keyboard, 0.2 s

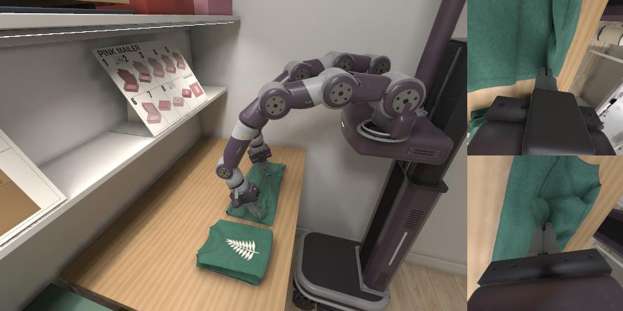R 121 608 871, 25 97 4, 94 -26 22, 5. L 67 619 608, 49 87 -11, 82 -49 -30, 2. Base. Camera 1410, -2 52 86, 100 4 0

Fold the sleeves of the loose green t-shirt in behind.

R> f1 z2 L> x2
